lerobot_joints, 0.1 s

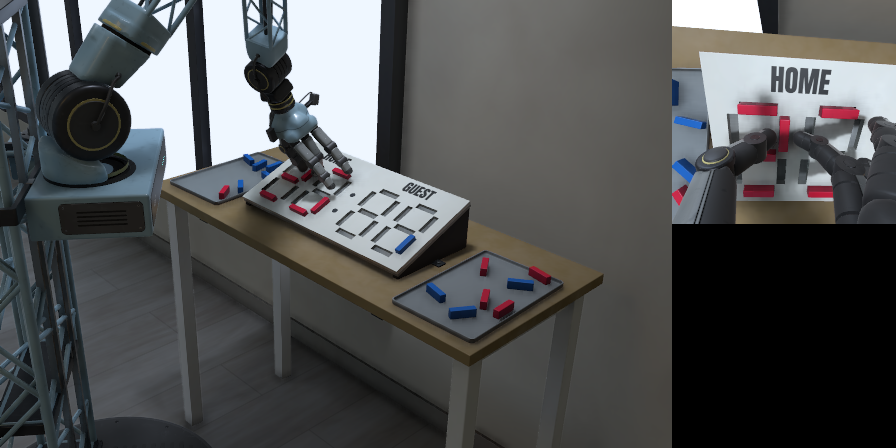R joints -25 37 28 127 81 -22 14, 490 436 102, 33 20 -92, 58 -81 3, 21, tips 0 -22 176, 30 112 167, 0 23 178, -30 112 167. Torso joints 523. Base. Camera 331 -1405 822, 11 90 -43, 99 -12 1
{"j1.pos": -24.9, "j2.pos": 36.8, "j3.pos": 27.5, "j4.pos": 126.6, "j5.pos": 80.5, "j6.pos": -21.5, "j7.pos": 14.0, "grip.pos": 14, "thumb_x.pos": 0.0, "thumb_y.pos": -22.0, "thumb_z.pos": 175.8, "index_x.pos": 30.3, "index_y.pos": 111.9, "index_z.pos": 166.5, "middle_x.pos": 0.0, "middle_y.pos": 22.6, "middle_z.pos": 178.0, "ring_x.pos": -30.3, "ring_y.pos": 111.9, "ring_z.pos": 166.6, "t1.pos": 523.2, "forward.pos": 0.0, "left.pos": 0.0, "turn_left.pos": 0.0}

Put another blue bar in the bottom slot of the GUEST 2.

{"j1.pos": -25.2, "j2.pos": 35.4, "j3.pos": 27.8, "j4.pos": 127.1, "j5.pos": 83.4, "j6.pos": -21.4, "j7.pos": 12.1, "grip.pos": 22, "thumb_x.pos": 0.0, "thumb_y.pos": -28.7, "thumb_z.pos": 175.8, "index_x.pos": 30.3, "index_y.pos": 121.5, "index_z.pos": 159.6, "middle_x.pos": 0.0, "middle_y.pos": 27.1, "middle_z.pos": 178.6, "ring_x.pos": -30.3, "ring_y.pos": 121.4, "ring_z.pos": 159.6, "t1.pos": 523.2, "forward.pos": 0.0, "left.pos": 0.0, "turn_left.pos": 0.0}
